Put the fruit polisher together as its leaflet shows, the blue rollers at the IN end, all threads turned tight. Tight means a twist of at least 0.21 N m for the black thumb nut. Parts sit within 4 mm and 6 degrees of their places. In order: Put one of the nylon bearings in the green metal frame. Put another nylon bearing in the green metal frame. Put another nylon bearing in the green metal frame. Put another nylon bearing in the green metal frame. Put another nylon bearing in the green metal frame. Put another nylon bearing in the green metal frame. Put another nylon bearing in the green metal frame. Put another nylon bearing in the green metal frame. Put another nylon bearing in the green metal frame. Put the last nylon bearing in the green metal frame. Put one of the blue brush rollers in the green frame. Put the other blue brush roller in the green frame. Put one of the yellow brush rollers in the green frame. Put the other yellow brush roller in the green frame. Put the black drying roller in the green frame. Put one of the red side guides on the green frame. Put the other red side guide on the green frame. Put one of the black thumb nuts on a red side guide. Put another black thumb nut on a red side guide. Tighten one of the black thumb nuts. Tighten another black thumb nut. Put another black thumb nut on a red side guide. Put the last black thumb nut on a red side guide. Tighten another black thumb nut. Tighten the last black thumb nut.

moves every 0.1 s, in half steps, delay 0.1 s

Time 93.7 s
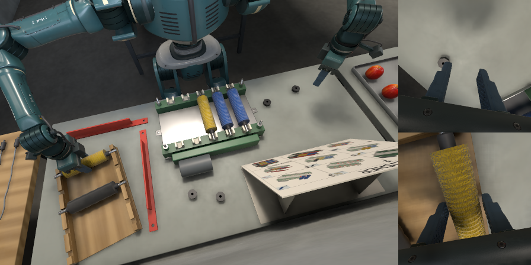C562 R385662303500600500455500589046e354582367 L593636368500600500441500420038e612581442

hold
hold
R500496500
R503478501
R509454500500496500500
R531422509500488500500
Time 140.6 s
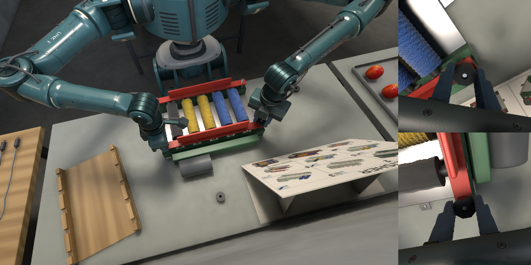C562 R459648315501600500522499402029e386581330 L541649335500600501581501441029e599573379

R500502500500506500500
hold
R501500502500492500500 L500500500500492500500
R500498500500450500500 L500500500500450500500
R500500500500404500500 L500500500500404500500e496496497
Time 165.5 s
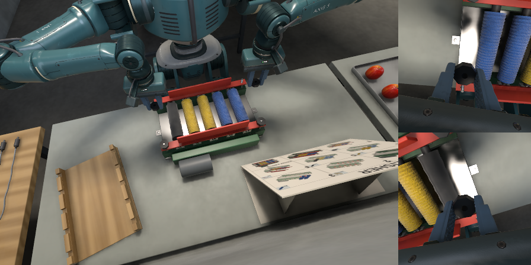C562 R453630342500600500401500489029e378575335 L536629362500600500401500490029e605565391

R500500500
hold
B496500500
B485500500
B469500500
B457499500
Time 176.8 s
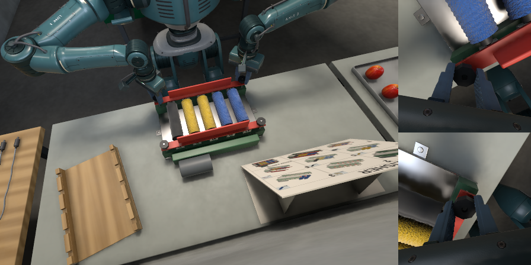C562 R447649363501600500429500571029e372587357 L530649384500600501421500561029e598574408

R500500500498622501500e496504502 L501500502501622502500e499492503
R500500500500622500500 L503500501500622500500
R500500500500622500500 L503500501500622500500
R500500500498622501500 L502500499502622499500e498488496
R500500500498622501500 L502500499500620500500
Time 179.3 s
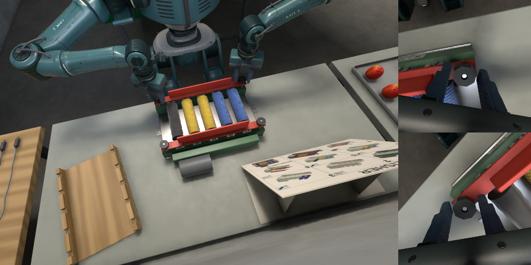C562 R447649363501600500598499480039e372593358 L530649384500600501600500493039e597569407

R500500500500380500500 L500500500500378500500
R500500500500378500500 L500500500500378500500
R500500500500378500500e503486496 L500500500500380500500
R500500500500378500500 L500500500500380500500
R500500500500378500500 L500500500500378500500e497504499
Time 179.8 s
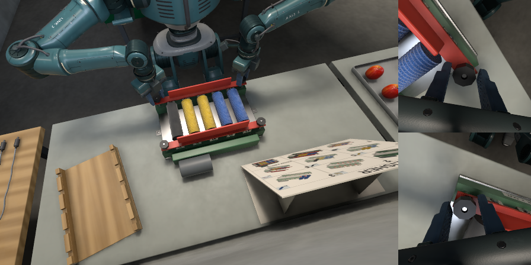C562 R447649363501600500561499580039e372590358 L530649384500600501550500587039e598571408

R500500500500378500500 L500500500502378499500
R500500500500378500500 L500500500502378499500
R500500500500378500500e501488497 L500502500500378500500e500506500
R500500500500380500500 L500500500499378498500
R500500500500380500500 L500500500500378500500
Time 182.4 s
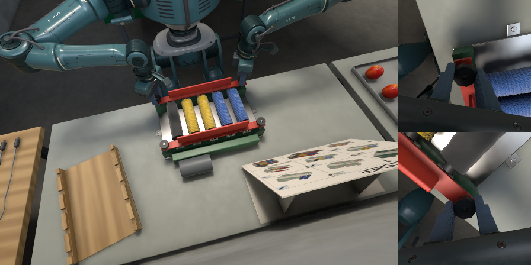C562 R447649363501600500468500405029e373583356 L530649384500600501481501402029e599578409

R500500500500596500500e500504500 L500500500500596500500
R500500500500618500500 L500500500500618500500
R500500500500620500500 L500500500500620500500
R500500500500620500500e498506501 L500500500500620500500e495490496
R500500500500622500500 L500500500500622500500
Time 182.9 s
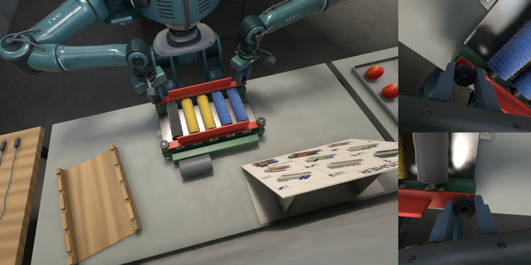C562 R447649363501600500410500457029e373585356 L530649384500600501416500445029e599577409

R500500500500622500500 L501500502500622500500
R499500498500622500500 L501500502500622500500e496490497
R499500498500622500500e496502502 L501500502500622500500
R499500498500622500500 L501500502500622500500
R499500498500622500500 L501500502500622500500
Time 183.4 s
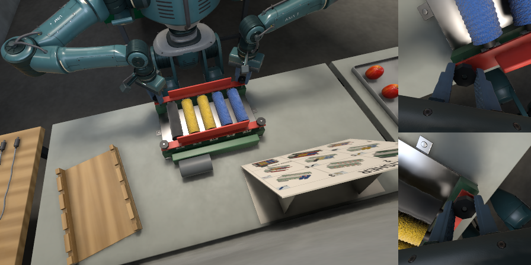C562 R448649363501600500422500562029e373587357 L530649384500600501414500552029e598574408

R499500498500622500500 L501500502500622500500
R499500498500622500500 L503500501501622502500e496490500
R500500500500622500500 L503500501501622502500
R500500500500622500500e496502502 L502500499500622500500
R500500500500622500500 L502500499500622500500
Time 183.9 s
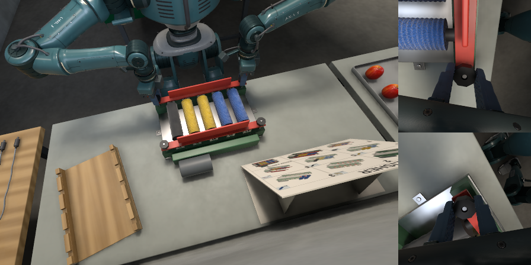C562 R448649363501600500522500598029e372590357 L530649384500600501510499600029e598572408

R500500500500622500500 L502500499500622500500
R500500500500622500500 L502500499500620500500e497492499
R500500500498622501500 L502500499500622500500
R500500500498622501500 L502500499500622500500e494488496
R500500500500622500500 L502500499500622500500
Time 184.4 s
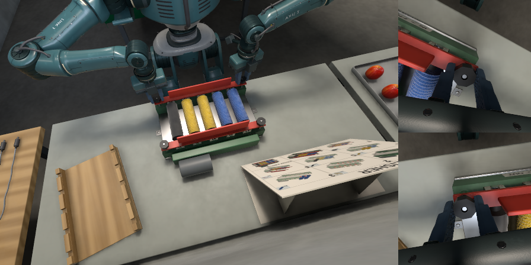C562 R448649363501600500598499522029e372592358 L530649384500600501594500535029e598570407

R500500500500622500500e501506502 L502500499500622500500
R500500500500622500500 L500500500500622500500
R500500500500616500500 L500500500500616500500
R500500500500584500500 L500500500500586500500
R500500500500550500510 L500500500500550500510e496492497
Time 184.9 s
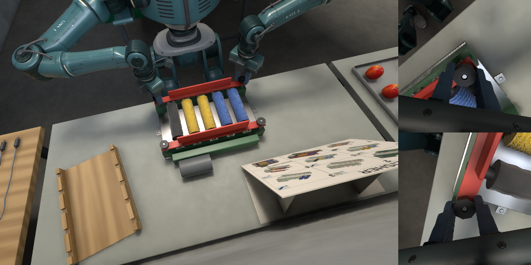C562 R447649363501600500563499423029e372595359 L530649384500600501573500432029e597568407

R500500500500522500500 L500500500500522500500
hold
hold
R500500500500492500500 L500500500500490500500
R500500500500450500500e503490496 L500500500500450500500
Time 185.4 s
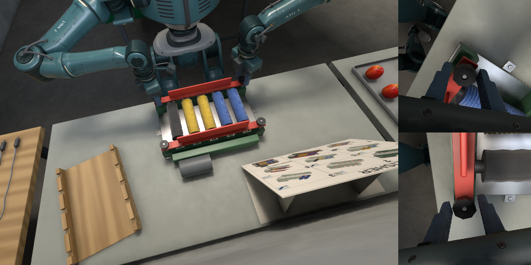C562 R447649363501600500544499410039e372595359 L530649384500600501555500417039e597567407

R500500500500406500500 L500500500500406500500
R500500500500384500500 L500500500500382500500e500506500
R500500500500378500500 L500500500500378500500
R500500500500378500500 L500500500500378500500
R500500500500378500500e503488496 L500500500500378500500e503508501
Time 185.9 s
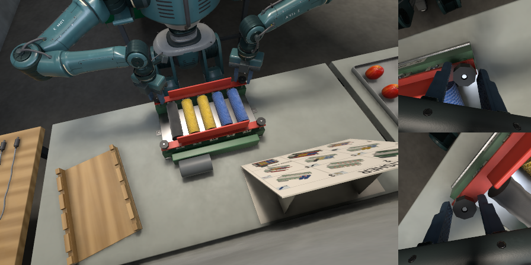C562 R447649363501600500595499469039e372593358 L530649384500600501598500482039e597569407

R500500500500378500500 L500500500500378500500
R500500500500378500500 L500500500500380500500
R500500500500378500500 L500502500500380500500e500506500
R500500500500378500500 L500500500502378499500
R500500500500380500500e503488496 L500500500502378499500
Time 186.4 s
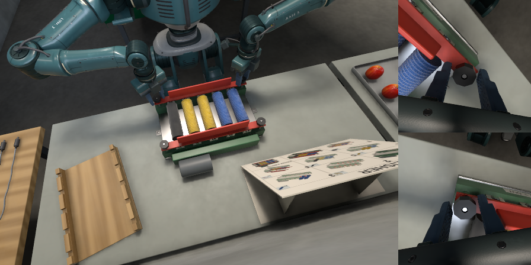C562 R447649363501600500569499573039e372591358 L530650384500600500559500581039e598571408

R500500500500380500500 L500500500500378500500
R500498500500378500500 L500500500499378498500e503508501
R500500500500378500500 L500500500500378500500
R500500500500378500500 L500500500500378500500e501504502
R500500500500378500500 L500500500500378500500
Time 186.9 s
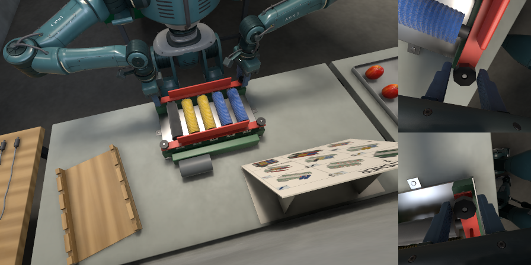C562 R447649363501600500465501594039e372588357 L530649384500600501453499588039e598574408

R500500500500378500500e501484497 L500500500500380500500
R500500500500378500500 L500500500500380500500
R500500500500378500500 L500500500500378500500e497504499
R500500500501380502500 L500500500500378500500
R500500500501380502500 L500500500500378500500
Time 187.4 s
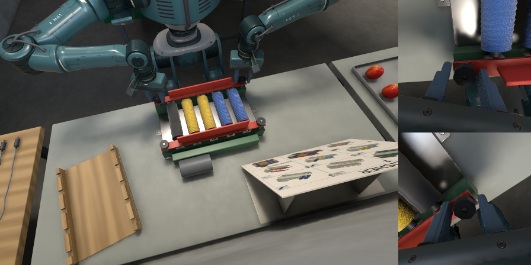C562 R447649363501600499400501508039e372585357 L530650384500600501400500496039e599575409

R500500500500378500500 L500500500500378500500e504508503
R500500500500378500500 L500500500500378500500
R500500500500384500500 L500500500500384500500
R500500500500416500500 L500502500500416500500e501506502
R500500500500452500500e504490498 L500500500500452500500
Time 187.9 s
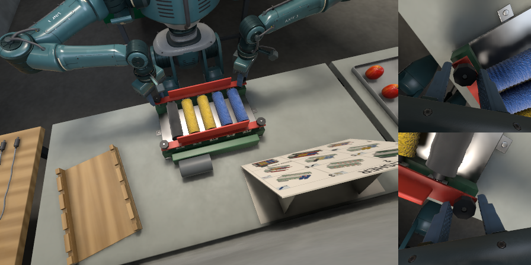C562 R447649363501600500447500415039e373583356 L530649384500600501459501409039e599578409

R500500500500478500500 L500500500500478500500
hold
hold
hold
R500500500500500500479 L500500500500500500479
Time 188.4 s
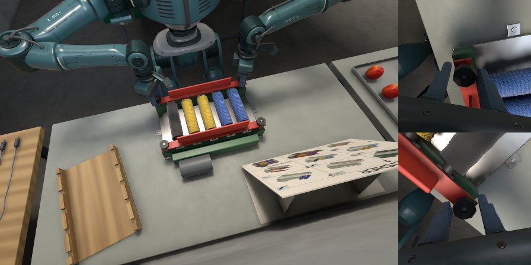C562 R447649363501600500468500405039e373582356 L530650384500600501481501402039e599578409

hold
hold
hold
R500500500500508500500 L500500500500510500500
R500500500500550500500 L500500500500550500500
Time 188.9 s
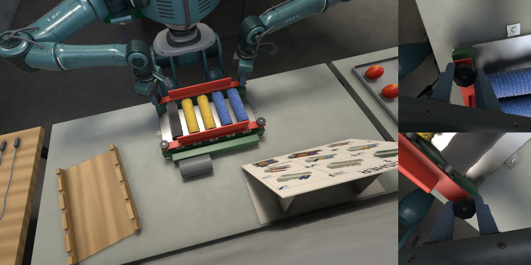C562 R447649363501600500468500405029e373582356 L530650384500600501480501402029e599578409

R500500500500596500500 L500500500500594500500
R500500500500618500500 L500500500500616500500e498486496
R500500500500620500500 L500500500500622500500
R500500500500622500500 L500500500500622500500
R500500500500622500500e500502500 L501500502500622500500
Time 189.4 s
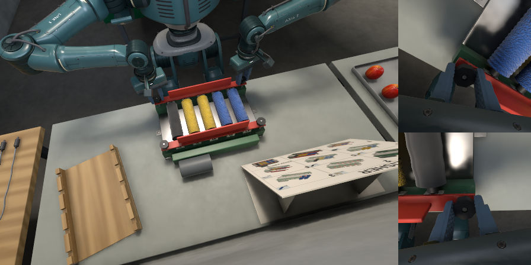C562 R447649363501600500406501467029e373585356 L530650384500600501411500455029e599576409

R500500500500622500500 L501500502500622500500
R500500500500622500500 L501500502500622500500e496488497
R500500500500622500500 L501500502500622500500
R500500500500622500500 L501500502500622500500
R500500500500622500500 L501500502500622500500
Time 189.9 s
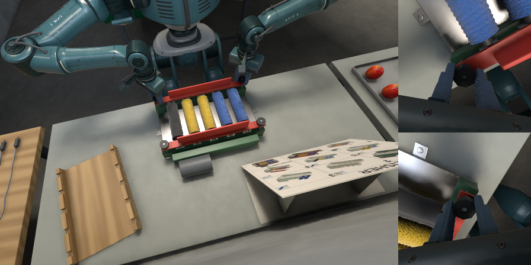C562 R447649363501600500430500571029e373587357 L530650384500600501421500561029e598574408

R500500500500622500500e497506504 L503500501500622500500e498488501
R500500500500622500500 L503500501500622500500
R500500500500622500500 L503500501500622500500
R500500500500622500500e496504502 L503500501502622499500
R500500500500622500500 L502500499502622499500e498488496
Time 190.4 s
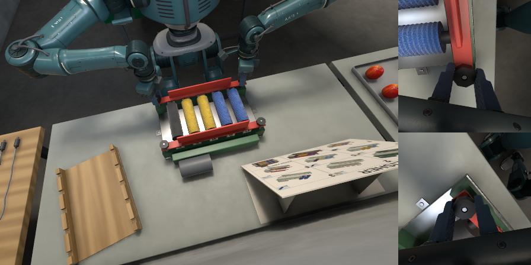C562 R447649363501600500533500594029e372590357 L530650384500600500521500598029e598572407

R500500500500622500500 L502500499502622499500
R500500500500622500500 L502500499502622499500
R500500500500620500500 L502500499500620500500e497488499
R500500500500622500500 L502500499500620500500
R500500500500622500500 L502500499500622500500
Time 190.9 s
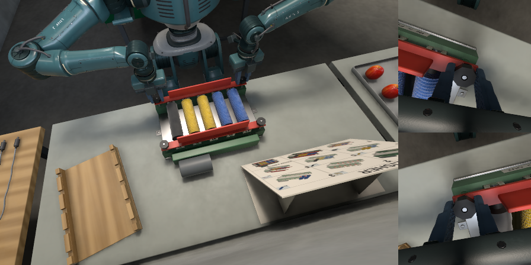C562 R447649363501600500599499511029e372592358 L530650384500600500597500524029e598570407

R500500500498622501500 L501500497500622500500
R500500500498622501500e500506500 L501500497500622500500e494488496
R500500500500616500500 L499500498500616500500
R500500500500584500500 L499500498500586500500
R500500500500548500510 L499500498500550500510
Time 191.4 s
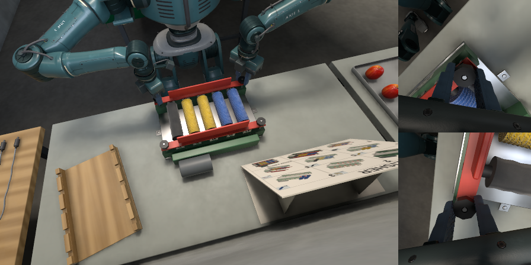C562 R448650363501600500557499418029e372595359 L530650384500600501567501426029e597568407

R500500500500522500500 L499500498500522500500
hold
hold
R500500500500492500500 L500500500500492500500
R500500500500450500500 L500500500500450500500
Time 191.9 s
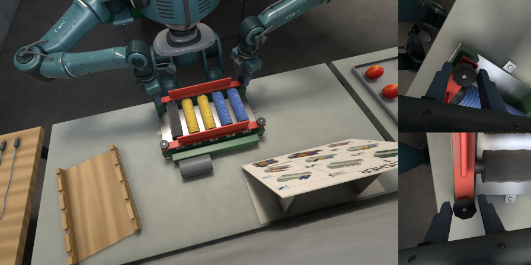C562 R447650363501600500545499411039e372595359 L530650384500600501556501417039e597568407

R500500500500404500500e501488497 L500500500500404500500e501502502
R500500500500382500500 L501500502500382500500
R500500500500380500500 L501500502500378500500
R500500500500378500500 L500500500500378500500
R500500500500378500500e501486497 L500500500502380499500e499504498
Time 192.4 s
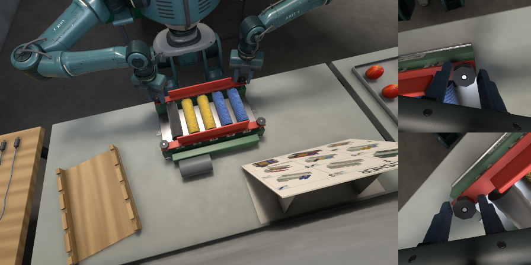C562 R448650363501600500598499480039e372593358 L530650384500600500600500494039e597569407

R500500500500378500500 L500500500502380499500
R500500500500378500500 L500500500499378498500
R500500500500380500500 L500500500499378498500e503510501
R500500500500378500500 L500500500500378500500
R500500500500378500500e499486498 L500500500500378500500e501504502
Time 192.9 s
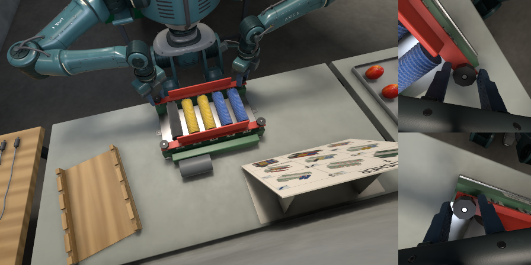C562 R448650363501600500561500580039e372591358 L530650384500600501550499587039e598571407

R500500500500378500500 L500500500500378500500
R500500500500380500500 L500500500500378500500
R500500500500378500500 L500500500500378500500e501508502
R500498500500378500500 L500500500500378500500
R500500500500378500500e501486497 L500500500500380500500
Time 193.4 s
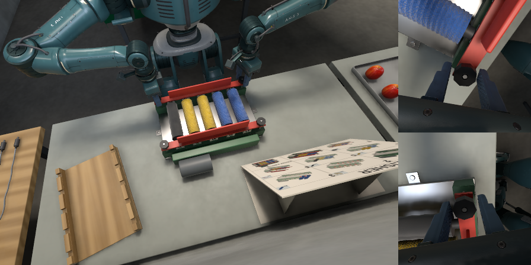C562 R448650363501600500454501589039e372588357 L530650384500600501443500582039e598574408

R500500500500378500500 L500500500500380500500
R502500499500378500500 L500500500500378500500e501504502
R500500500501380502500 L500500500500378500500
R500500500500380500500 L500500500500378500500
R500500500500378500500e502486499 L500500500500378500500e502510504
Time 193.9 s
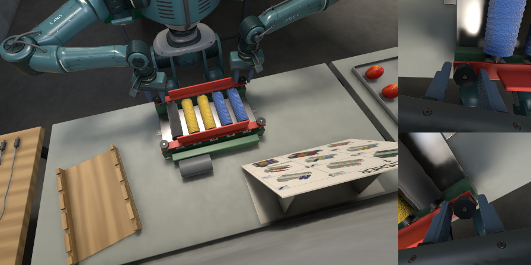C562 R448649363500600500400500498039e373586356 L530650384500600501401500485039e599576408

R500500500500378500500 L500500500500378500500
R499500498500378500500 L500500500500380500500e501504502
R500500500501384502500 L500500500500386500500
R500500500500416500500 L500500500500416500500
R500500500500452500500 L500500500500450500500
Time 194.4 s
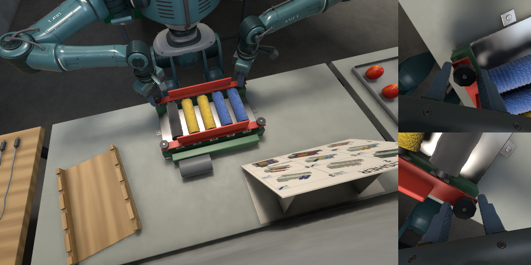C562 R447650363501600500455500411039e373583356 L530650384500600501466501406039e599578409

R500500500500478500500 L500500500500478500500
hold
hold
R500500500500502500479 L500500500500500500479
hold
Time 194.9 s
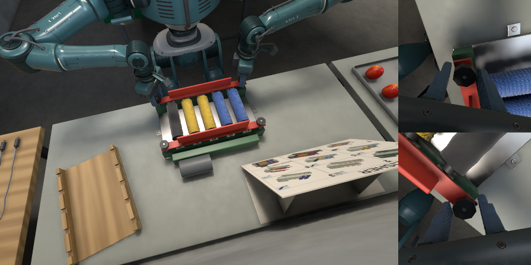C562 R448650363501600500468500405038e373583356 L530650384500600501481501402039e599579409

hold
hold
R500500500500508500500 L500500500500508500500
R500500500500546500500 L500500500500548500500
R500500500500586500500e500500500 L500500500500590500500e498488496
